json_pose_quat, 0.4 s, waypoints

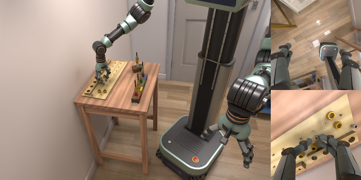R 389 -512 50, 6 0 -100, 100 -1 6, 21, tips 0 -20 146, 12 18 147, -12 18 147. L 524 334 269, 0 0 -100, 0 -100 0, 126, tips 0 75 145, 12 -74 147, -12 -74 147. Base. Camera 972 410 850, -52 -56 -65, -69 72 -6
{"right": {"position": [0.389, -0.512, 0.050], "rotation": [0.022, 0.711, 0.703, 0.023], "gripper": 0.021, "thumb": [0.000, -0.020, 0.146], "index": [0.012, 0.018, 0.147], "middle": [-0.012, 0.018, 0.147]}, "left": {"position": [0.524, 0.334, 0.269], "rotation": [0.000, 1.000, 0.000, -0.001], "gripper": 0.126, "thumb": [0.000, 0.075, 0.145], "index": [0.012, -0.074, 0.147], "middle": [-0.012, -0.074, 0.147]}, "base": [0.000, 0.000, 0.000]}

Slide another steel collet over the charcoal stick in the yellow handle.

{"right": {"position": [0.390, -0.511, 0.030], "rotation": [0.022, 0.714, 0.700, 0.022], "gripper": 0.017, "thumb": [0.000, -0.018, 0.145], "index": [0.012, 0.017, 0.147], "middle": [-0.012, 0.016, 0.146]}}
